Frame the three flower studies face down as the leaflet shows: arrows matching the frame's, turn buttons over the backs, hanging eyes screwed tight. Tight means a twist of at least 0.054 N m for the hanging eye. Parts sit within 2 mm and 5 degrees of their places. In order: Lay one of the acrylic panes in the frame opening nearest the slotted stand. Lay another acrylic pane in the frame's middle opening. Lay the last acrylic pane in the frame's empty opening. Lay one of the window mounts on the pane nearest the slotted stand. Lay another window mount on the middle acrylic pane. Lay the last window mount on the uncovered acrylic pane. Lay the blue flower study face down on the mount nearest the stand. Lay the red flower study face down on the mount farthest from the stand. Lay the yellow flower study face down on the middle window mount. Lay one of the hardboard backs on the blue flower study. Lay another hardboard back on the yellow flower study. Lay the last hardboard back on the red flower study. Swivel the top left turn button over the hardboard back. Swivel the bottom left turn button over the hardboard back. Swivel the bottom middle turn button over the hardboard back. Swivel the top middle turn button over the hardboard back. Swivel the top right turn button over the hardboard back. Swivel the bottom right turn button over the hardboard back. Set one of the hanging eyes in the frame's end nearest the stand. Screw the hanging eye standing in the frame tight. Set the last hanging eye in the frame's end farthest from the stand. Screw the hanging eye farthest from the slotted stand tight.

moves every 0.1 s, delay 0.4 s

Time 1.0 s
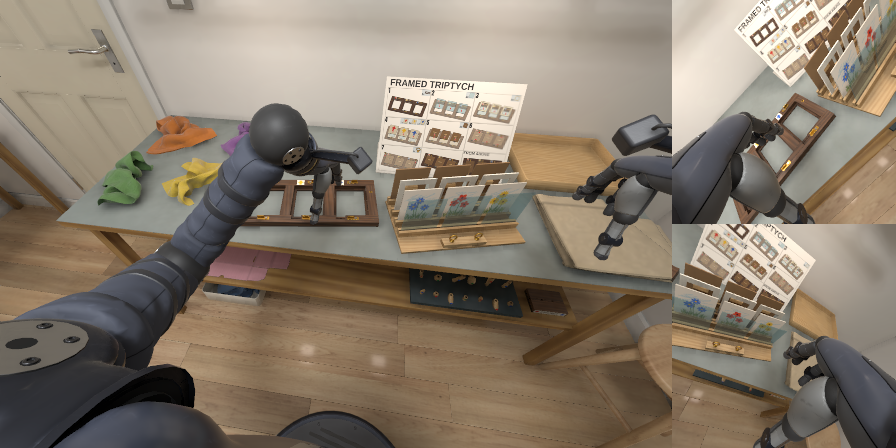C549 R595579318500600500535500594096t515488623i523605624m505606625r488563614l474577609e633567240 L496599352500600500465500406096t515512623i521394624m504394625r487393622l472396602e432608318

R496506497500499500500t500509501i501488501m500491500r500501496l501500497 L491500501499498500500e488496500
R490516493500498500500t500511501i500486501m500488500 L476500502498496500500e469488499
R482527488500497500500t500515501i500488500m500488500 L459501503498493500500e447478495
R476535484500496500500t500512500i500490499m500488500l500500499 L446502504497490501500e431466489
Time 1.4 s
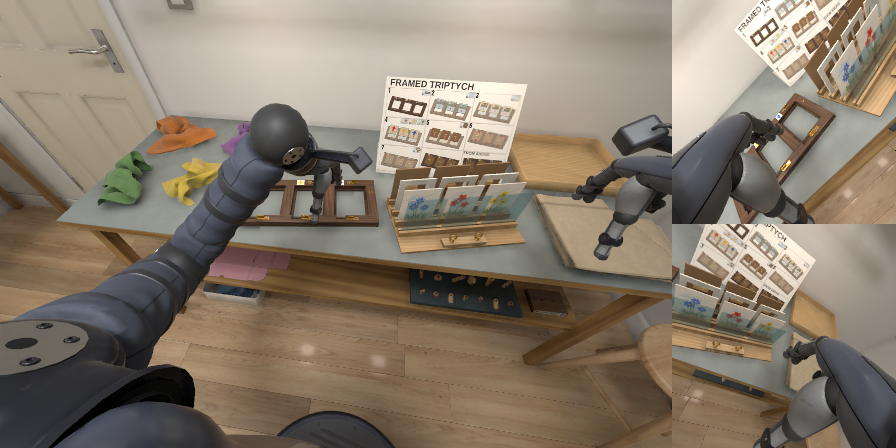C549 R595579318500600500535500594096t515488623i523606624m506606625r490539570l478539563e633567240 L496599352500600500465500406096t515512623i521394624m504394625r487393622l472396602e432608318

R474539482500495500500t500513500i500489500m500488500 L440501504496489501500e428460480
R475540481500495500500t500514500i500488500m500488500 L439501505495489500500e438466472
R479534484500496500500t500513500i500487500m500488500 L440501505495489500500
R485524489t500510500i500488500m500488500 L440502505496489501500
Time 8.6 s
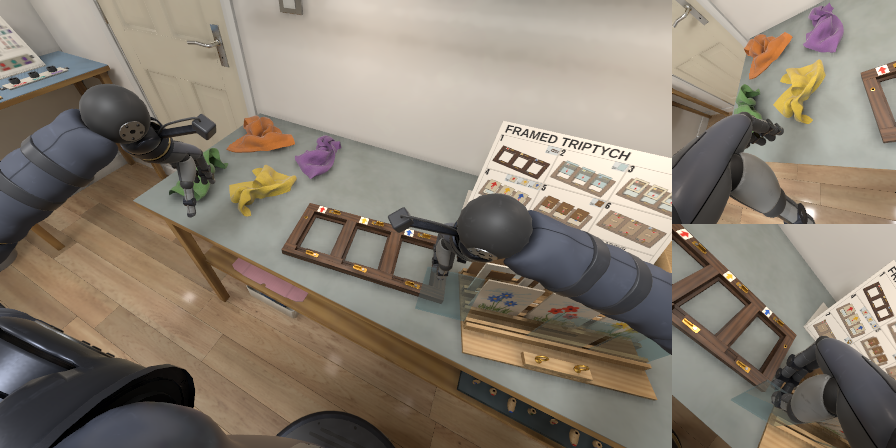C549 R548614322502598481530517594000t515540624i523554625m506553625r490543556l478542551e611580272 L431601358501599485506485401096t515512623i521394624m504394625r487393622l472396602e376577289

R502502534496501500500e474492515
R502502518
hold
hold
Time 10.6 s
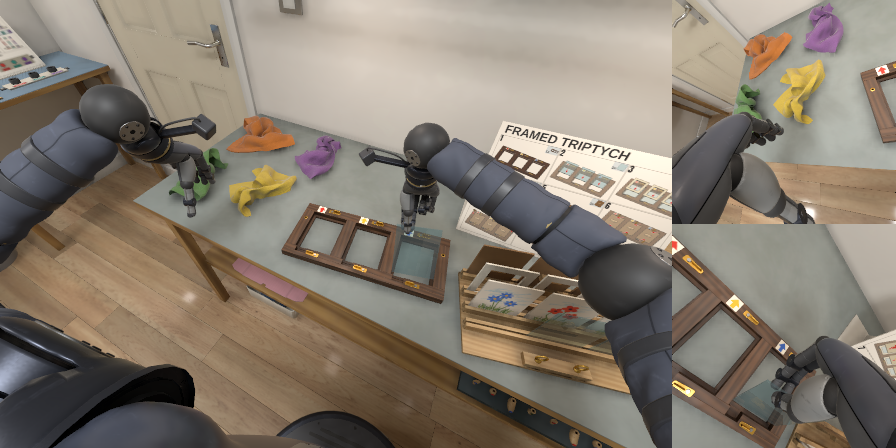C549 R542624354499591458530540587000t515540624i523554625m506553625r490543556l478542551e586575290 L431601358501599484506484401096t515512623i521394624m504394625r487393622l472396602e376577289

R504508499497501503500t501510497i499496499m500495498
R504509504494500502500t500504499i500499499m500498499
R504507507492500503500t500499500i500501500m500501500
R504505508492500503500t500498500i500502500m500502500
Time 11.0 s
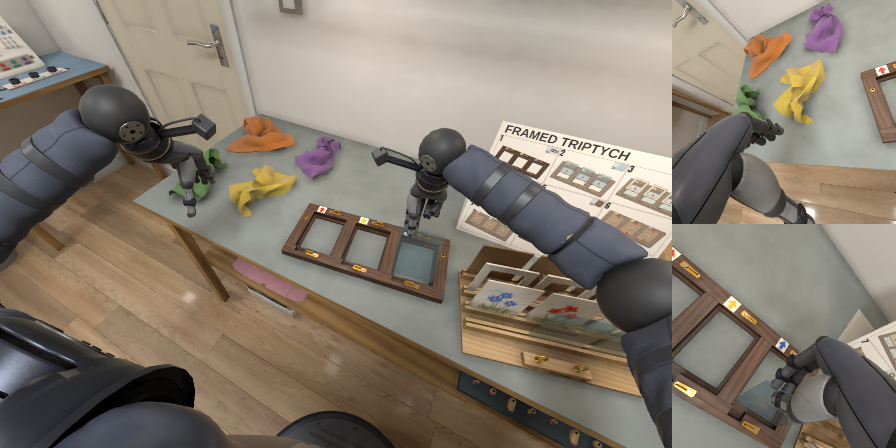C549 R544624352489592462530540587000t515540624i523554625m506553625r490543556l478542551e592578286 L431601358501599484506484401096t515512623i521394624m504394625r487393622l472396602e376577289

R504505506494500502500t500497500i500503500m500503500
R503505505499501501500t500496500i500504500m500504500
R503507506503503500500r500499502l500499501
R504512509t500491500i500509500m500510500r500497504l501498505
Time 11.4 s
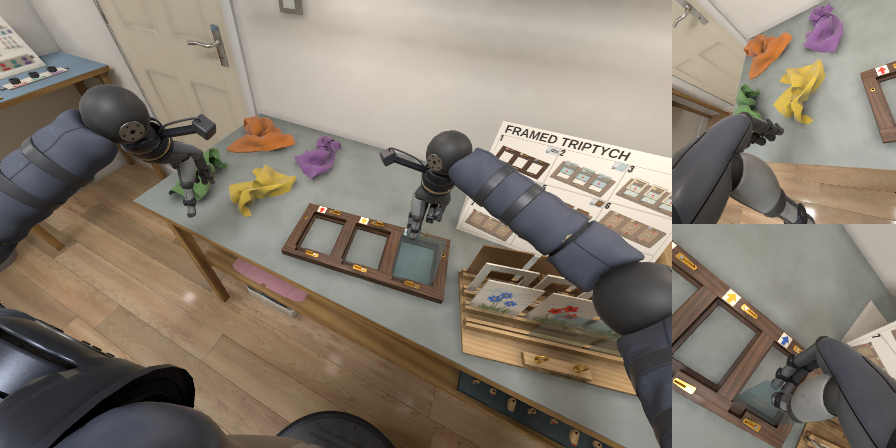C549 R546627353485588455529548583000t515539625i523555625m506554625r490543556l478542551e591579287 L431601358501599484506484401096t515512623i521394624m504394625r487393622l472396602e376577289

R505518512501501499500t500497500i500503500m500503500r500498506l500499503
R505522514t500491500i500509500m500509500r500499503l501498505
R504525512501500500500r500500502l500499504
R503525509504500499500r500500502e495506500
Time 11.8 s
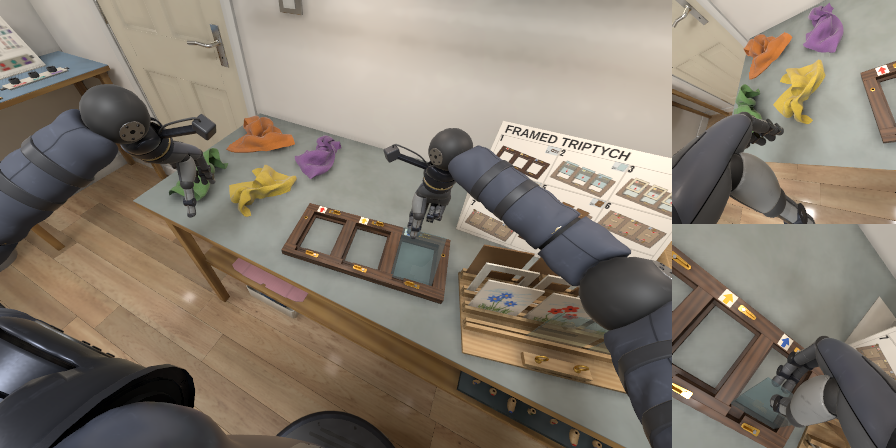C549 R547630356482586452529551581008t515535624i523559625m506558625r490543556l478542551e588579288 L431601358501599484506484401096t515512623i521394624m504394625r487393622l472396602e376577289

R504522507506500498500l500500502
R504513509505500498500r500500502
R504505511503500499500r500500502l501500501
R504501512503500499500r500500502
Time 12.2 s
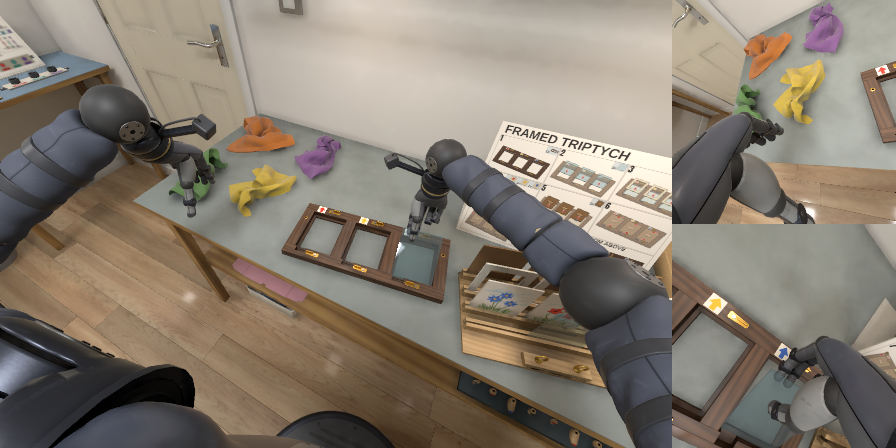C549 R549639361482586453530550581026t515527625i523568625m506568626r490541561l478539557e583582290 L431601358501599484506484401096t515512623i521394624m504394625r487393622l472396602e376577289

R504501510503500499500t500502500i500497500m500497500r500500502
R503501506t501505499i500499500m500497499
R501501502t501510498i500497499m500495498r500500498l500500498
R499501496t500501500i501500500m500499500r500500501l500500501
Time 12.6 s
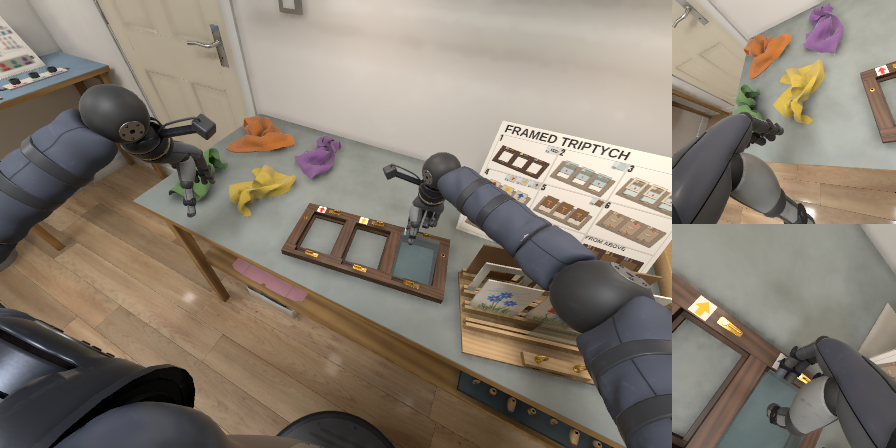C549 R551645365484589458531545584030t515525624i523570625m506569626r490541564l478539559e581583290 L431601358501599485506485401096t515512623i521394624m504394625r487393622l472396602e376577289

R497502489t500503500i500498500m500498500r500499500l500499500
R501507475503501499500t500498501i500499501m500499501r500500502l500500501
R505510464505501498500t500501500i499500500m500499500
R506508472t500498500i500498500
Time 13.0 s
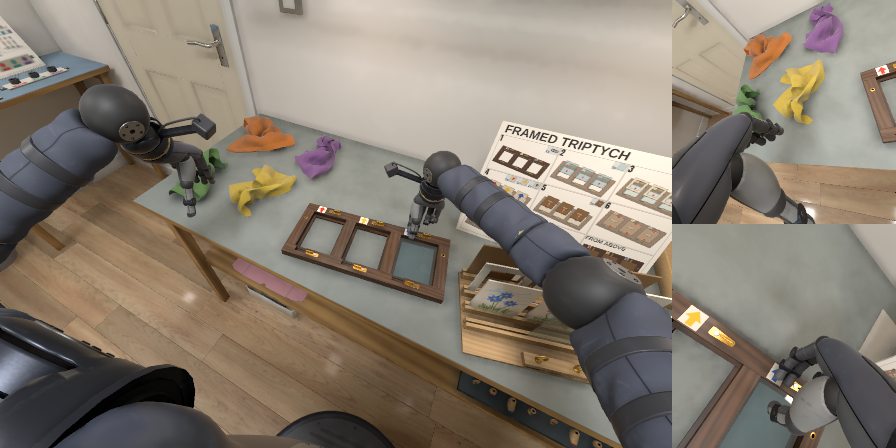C549 R552646368485591460531542585025t515528624i523568625m506567625r490541565l479539559e579582291 L431601358501599484506484401096t515512623i521394624m504394625r487393622l472396602e376577289

R502504488
hold
R498500501500499500500
hold
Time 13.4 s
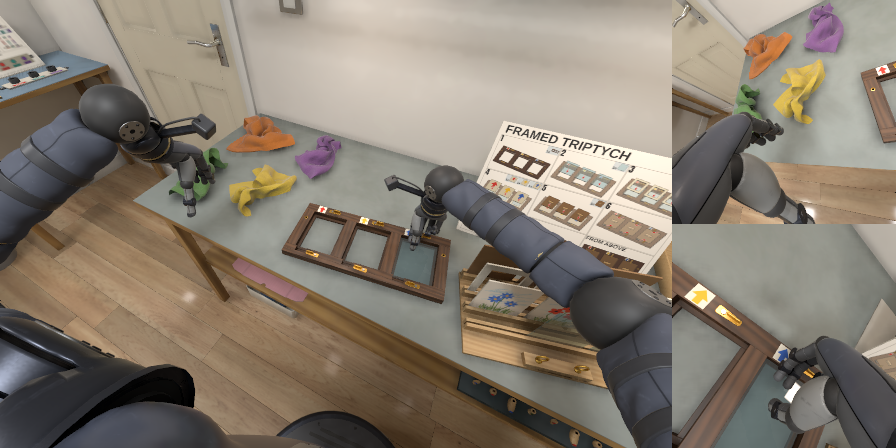C549 R552648359487593465533538587020t515530624i523566625m507564625r490540566l478539559e590587284 L431601358501599484506484401096t515512623i521394624m504394625r487393622l472396602e377577289

R501499499500500500500
R502498499
R505490496
R509478491
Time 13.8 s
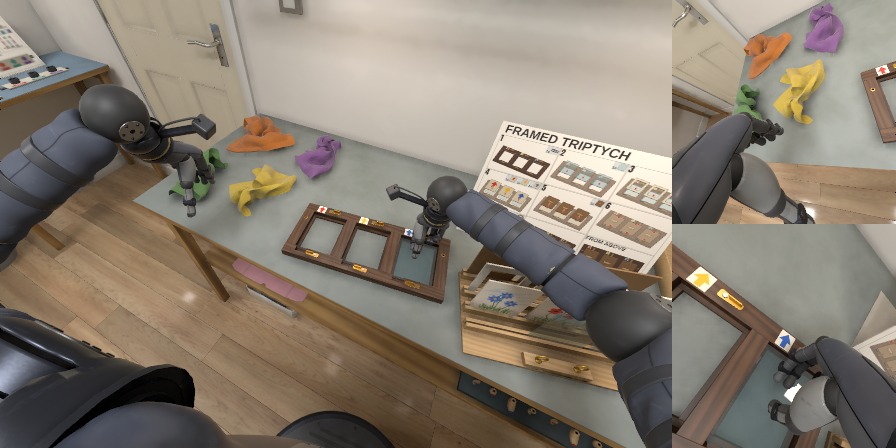C549 R553649356487593465533537587021t515529624i524564625m507565625r490540566l478539559e593588282 L431601358501599484506484401096t515512623i521394624m504394625r487393622l472396602e377577289

R514464481502500500500e529485488
R517453472504499499500
R519448466505498498500
R520447464505498498500
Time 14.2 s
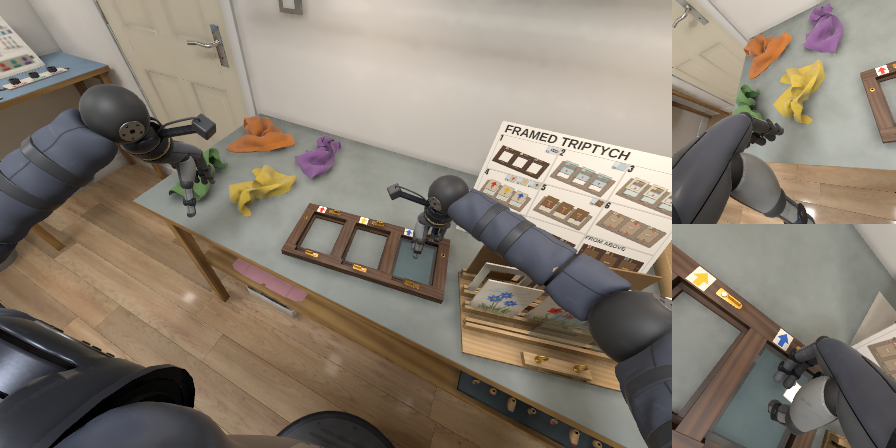C549 R553648356487593465533537587021t515529624i524564625m507565625r490541566l478539559e594588282 L431601358501599484506484401096t515512623i521394624m504394625r487393622l472396602e376577289

R525454461506498498500
R532463459507498498500
R540474457507497497500e539484449
R546485456508497497500
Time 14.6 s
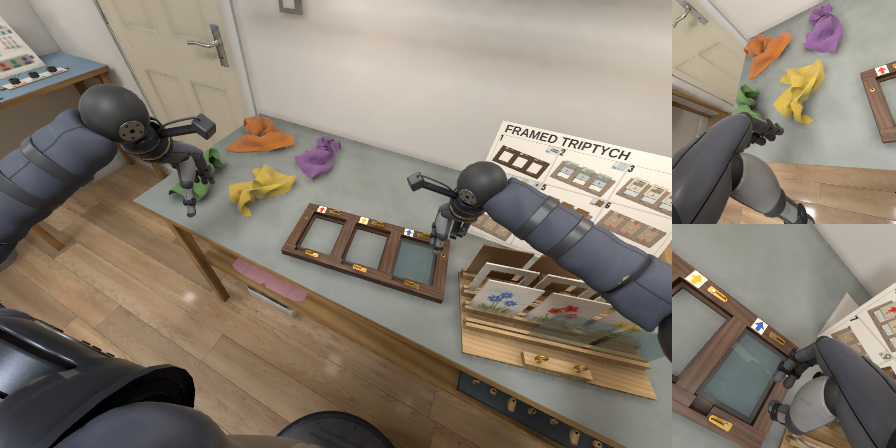C549 R560629345489595470532532589021t515529624i524564625m507565625r490541566l478539559e608581274 L431601358501599484506484401096t515512623i521394624m504394625r487393622l472396602e376577289

R549496456509497497500
R551504457510497497500
R552507458509497498500
R549508460508497498500
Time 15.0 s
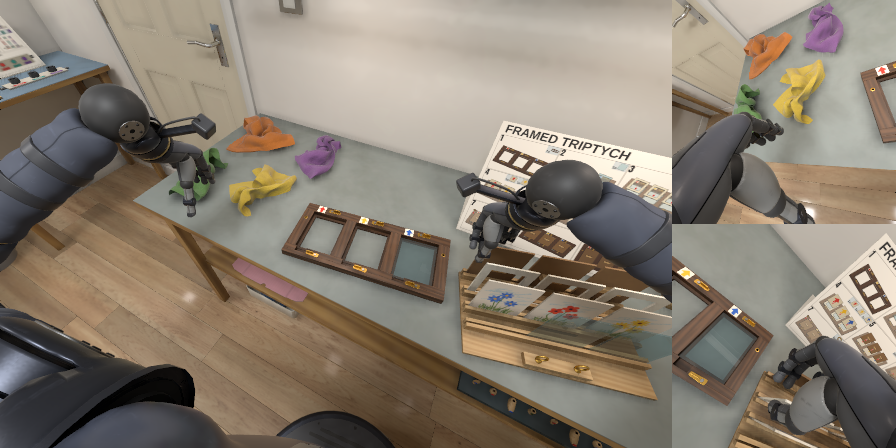C549 R571614330493598480531522593021t515529624i524564625m507565625r490541566l478539559e625574256 L431601358501599484506484401096t515512623i521394624m504394625r487393622l472396602e376577289

R536507469505498498500
R522506480
R510504491501500500500
hold
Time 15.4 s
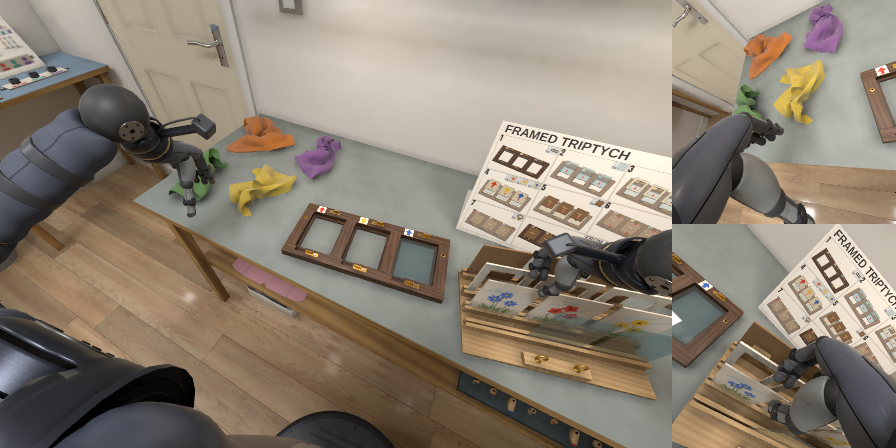C549 R595613310498600495527505596021t515529624i524564625m507565625r490541566l478539559e635570222 L431601358501599484506484401096t515512623i521394624m504394625r487393622l472396602e376577289

hold
hold
R500508500t500502500i500497500m500497500
R500516500499500500500t500504500i500496500m500496500
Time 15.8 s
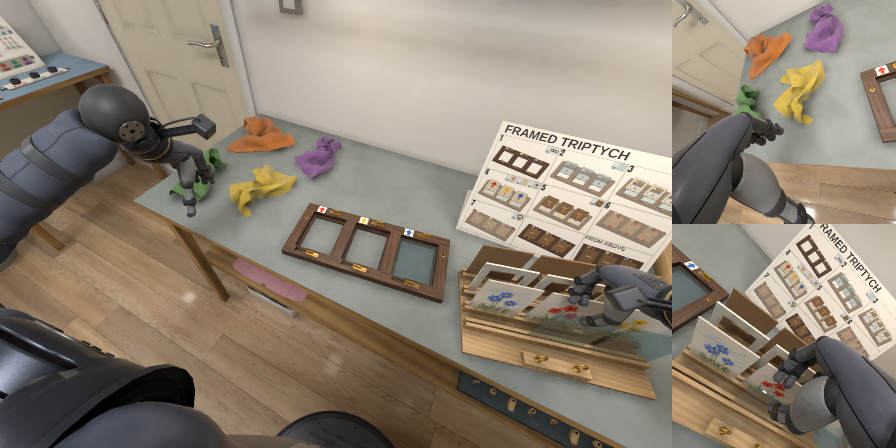C549 R606616301500600500525500597021t515529624i524564625m507565625r490541566l478539559e636563204 L431601358501599484506484401096t515512623i521394624m504394625r487393622l472396602e376577289

R500517500t500500501i500501500m500501500
R501513500t500505499i500498499m500499499r500500499
R500507499t500502500i500497500m500497500r500499500
R500502499500501500500t500504500
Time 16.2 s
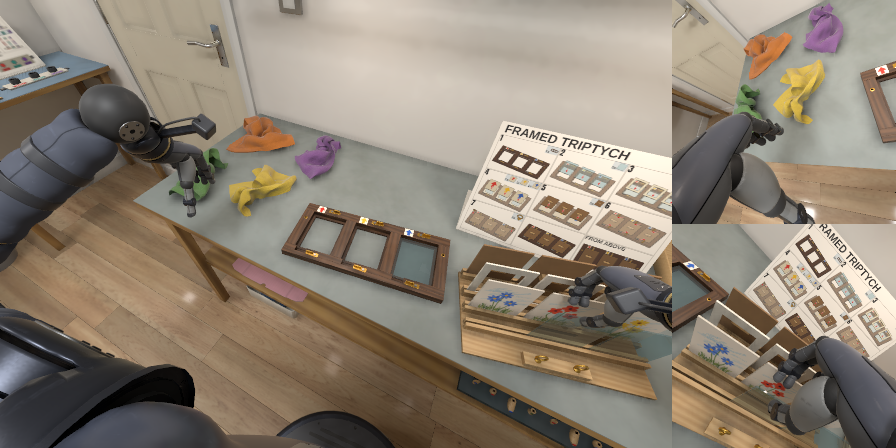C549 R606617301500600501525499597020t515529624i524564625m507564625r490541566l478539559e636563204 L431601358501599485506484401096t515512623i521394624m504394625r487393622l472396602e376577289

Rt500503501i500497501m500497501
Rt500503500i500496500m500496500
Rt500504500i500495500m500495500r500501500
R500500500t500505500i500494500m500495500
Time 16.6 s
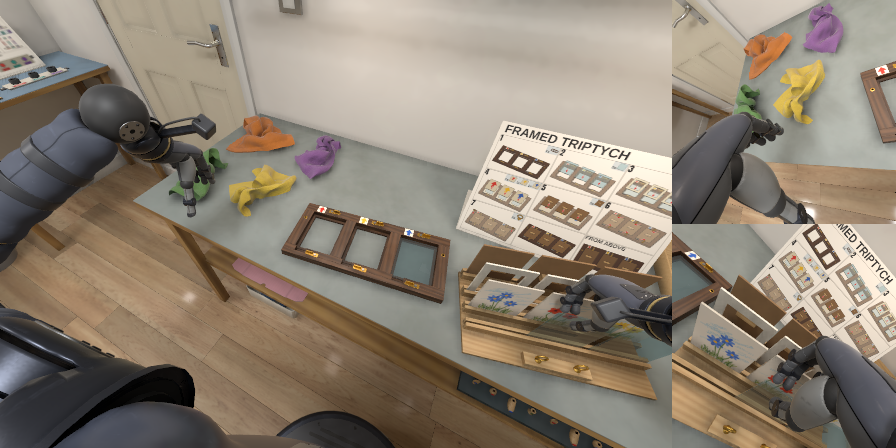C549 R606623300500600500525500597013t515533624i524561625m507562624r490540566l478539559e635565204 L431601358501599484506484401096t515512623i521394624m504394625r487393622l472396602e376577289

Ri500495500m500495500
Ri500496500m500495500
Rt500505498i499497499m500498499r500500499
Rt501512495i498496497m499497497r500500497l501500498
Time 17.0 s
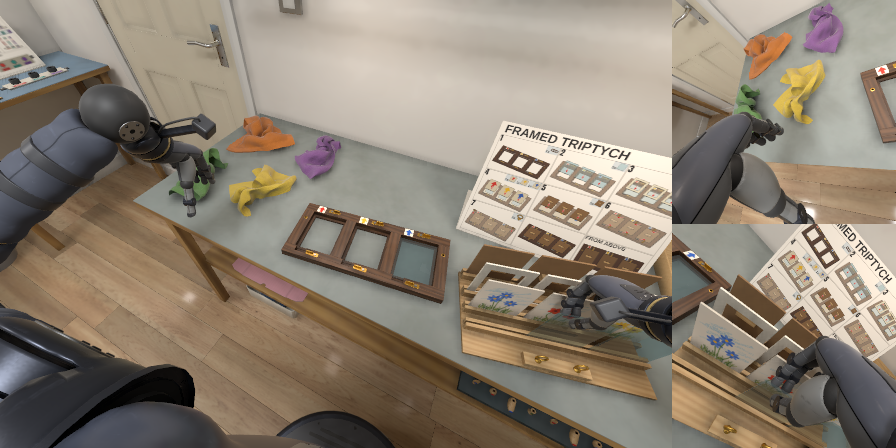C549 R606623300500600500526500597005t515536624i524556625m507556625r490540566l478539559e635565204 L431601358501599484506484401096t515512623i521394624m504394625r487393622l472396602e376577289

Rt502516494i498494497m499496497
Rm499495497r500500497l501500497
R500498500i499493497m500493497r500500497
R500492500t501513495i498492497l500500498
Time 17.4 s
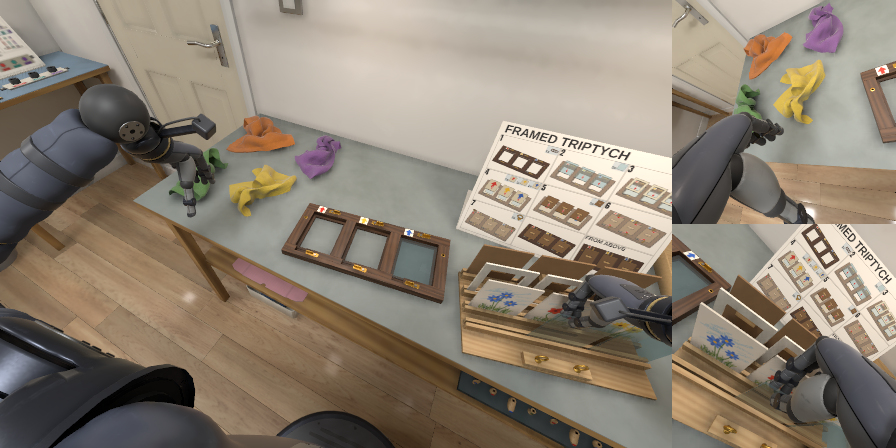C549 R606623300500600500526500597000t515538625i524552626m507553626r490540566l478539559e635565204 L431601358501599485506484401096t515512623i521394624m504394625r487393622l472396602e376577289

R500485500r500500497l500500498
R499478500
R494475501499501500500r500500497l500501498
R475480507496503500500e502506530
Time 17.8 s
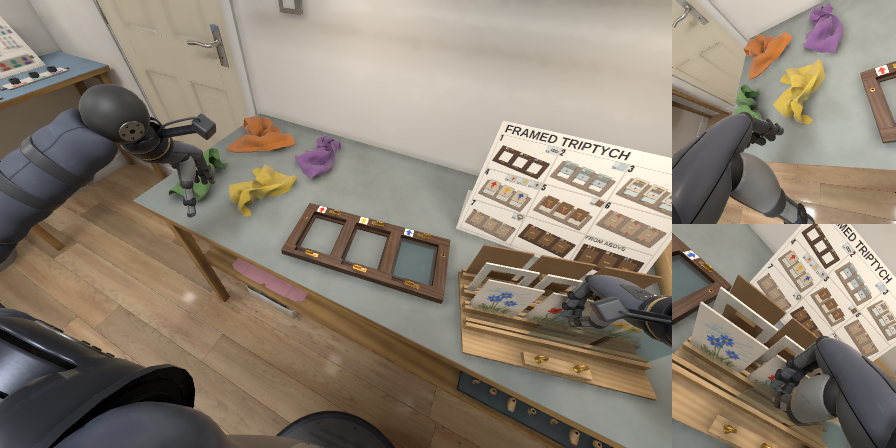C549 R606623300500600500526500597000t515540624i524553625m506554625r490540562l479539556e635565204 L431601358501599484506484401096t515512623i521394624m504394625r487393622l472396602e376577289

R455488514493506500500i499493497r500501498l500501498e501517558
R444493521491508499500e494523581
R442495525490509499500e483521591
R443495530490510499500r499501499l500501499e472516593
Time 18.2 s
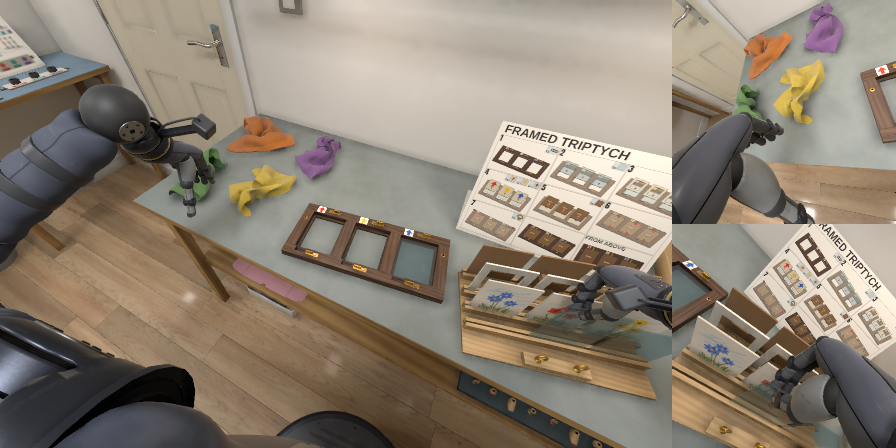C549 R605614301500600499526501596000t515540624i523553625m507553625r490540559l479540554e636564205 L431601358501599485506484401096t515512623i521394624m504394625r487393622l472396602e376577289

R445494533490509500500e464506587
R447495536490509501500e460486578
R449494538490509501500t502514495i498494498r500501499e459467568
R450494539491509501500e456458559
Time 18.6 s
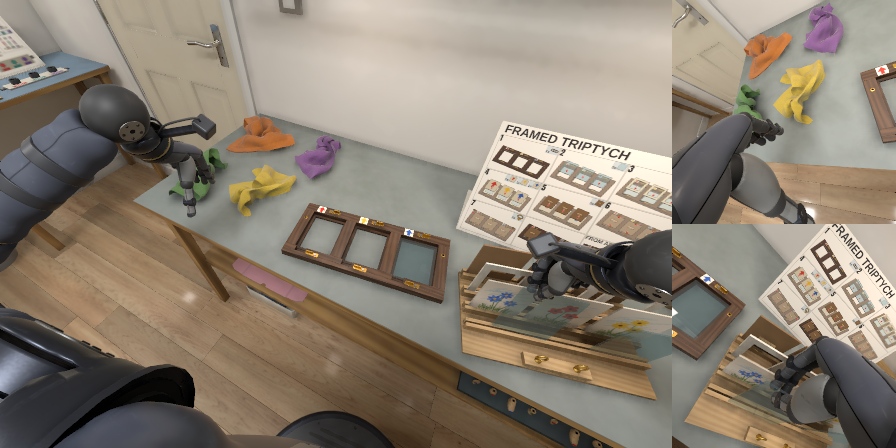C549 R584611308500599488537512592000t515540624i524552625m507553625r491541558l479541552e633572235 L431601358501599485506484401096t515512623i521394624m504394625r487393622l472396602e376577289

R452495537491509501500e452466550
R463496529493507500500e459479535
R475497519496504500500e471486522
R489498509499502501500e486491509
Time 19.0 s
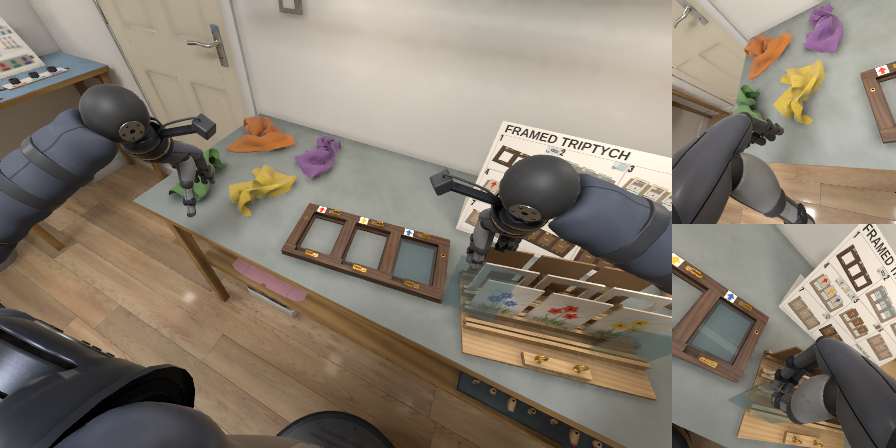C549 R561608323496596473549526583000t515540624i524553625m507553625r490542557l478542552e617567269 L431601358500599485506485401096t515512623i521394624m504394625r487393622l472396602e376577289

Re497497502
R501500500
hold
hold
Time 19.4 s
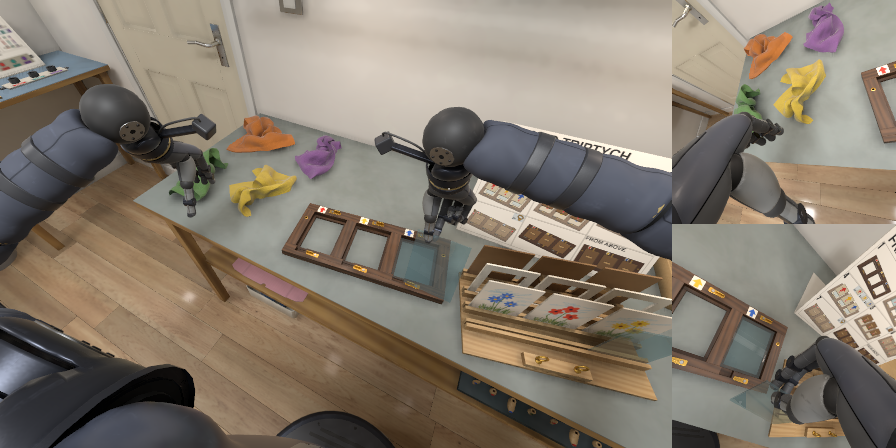C549 R546607334493593464557534575000t515540624i523553626m507553625r490542556l478542551e600556285 L431601358501599484506484401096t515512623i521394624m504394625r487393622l472396602e377577289

hold
B503500504
B511500518
R499500501 B523501535
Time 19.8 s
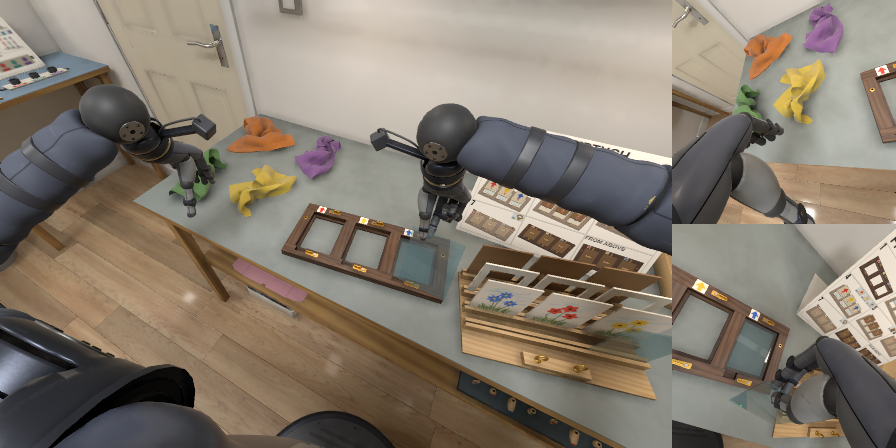C549 R544607336491593463557535574000t515540624i523553626m507553625r490542556l478542551e599555286 L431601358501599485506485401096t515512623i521394624m504394625r487393622l472396602e376577289

L498502503 B533501546
B538501550
L500501501 B538501552
B534501550
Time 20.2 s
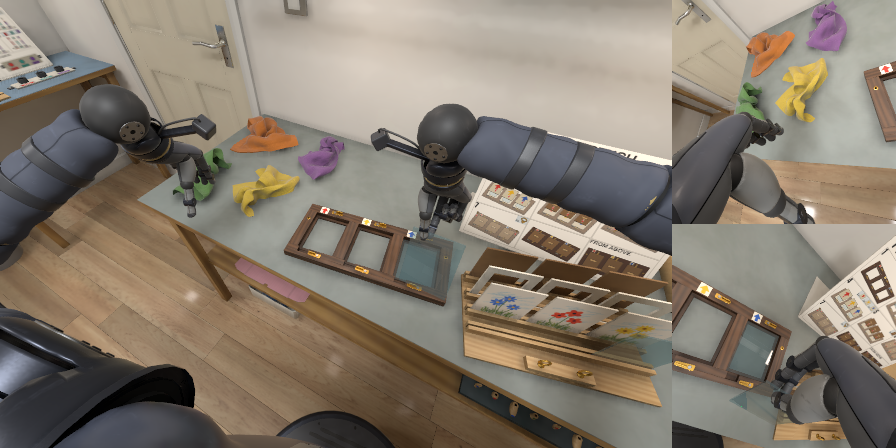C549 R544606337491593464557534575000t515540624i523553626m507553625r490542556l478542551e599555287 L431600358501599485506485401096t515512623i521394624m504394625r487393622l472396602e376578290

B526500538
B516500521
L501499499
R503499497
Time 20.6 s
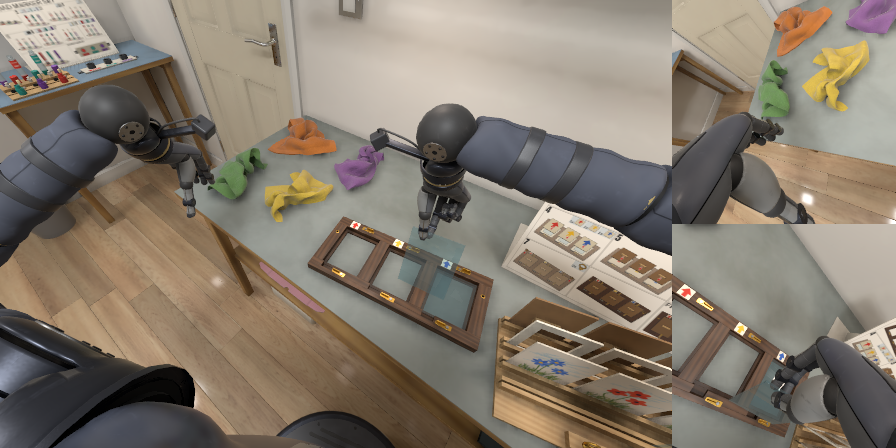C549 R544607336491593463557535574000t515540624i523553626m507553625r490542556l478542551e598555286 L430601357501599484506484401096t515512623i521394624m504394625r487393622l472396602e376578288

hold
L500499499
R498500501
hold
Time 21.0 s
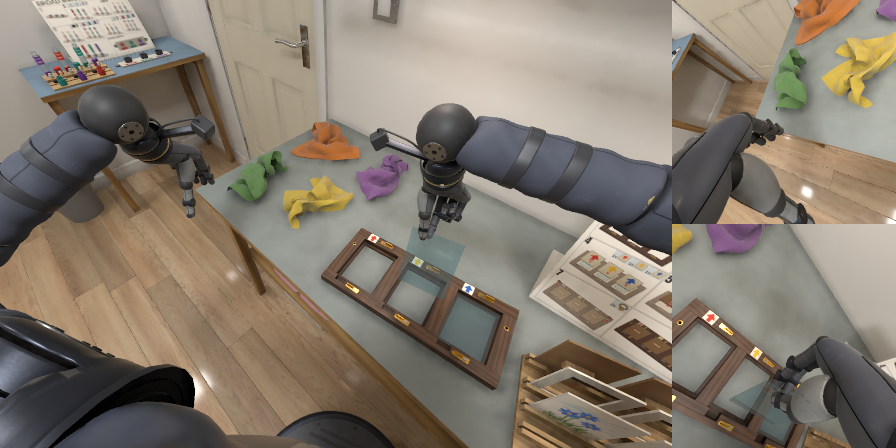C549 R544607336492593463557535574000t515540624i523553626m507553625r490542556l478542551e599555285 L431601357501599484506484401096t515512623i521394624m504394625r487393622l472396602e377578288

Rt502513495m498493496
hold
hold
hold
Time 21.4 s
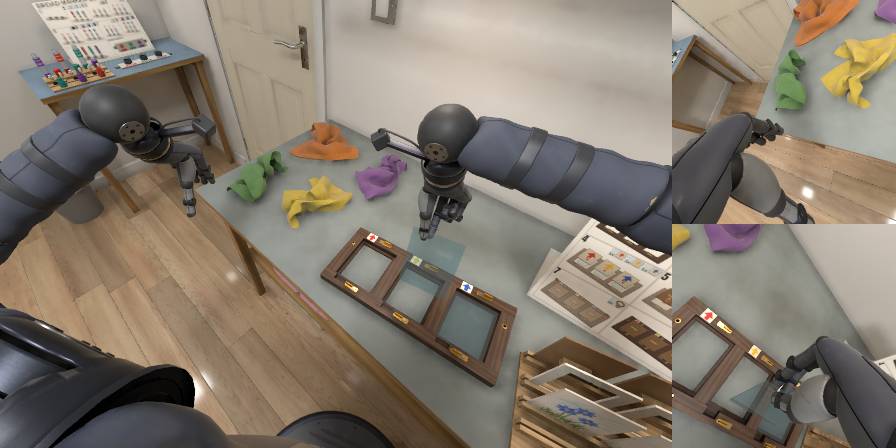C549 R544606336491593464557535574000t515540624i523553626m507553625r490542556l478542551e599555286 L431601358501599485506484401096t515512623i521394624m504394625r487393622l472396602e377577289

R497512498499499501500
R494524495499498503500
R494526494499498503500
R495521496500499502500
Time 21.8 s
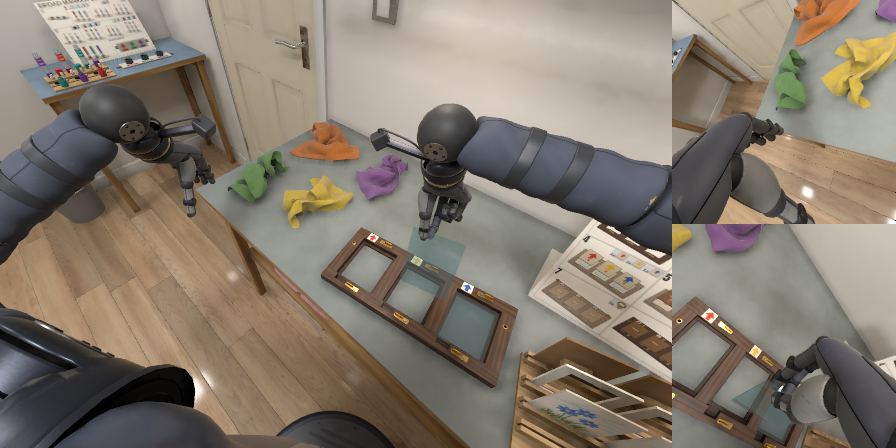C549 R544606336491593464557535575000t515540624i523553626m505553625r490542556l478542551e599555286 L431601358501599485506485401096t515512623i521394624m504394625r487393622l472396602e376577289

R497516498
R498513499
R497513499499500501500
R495514498
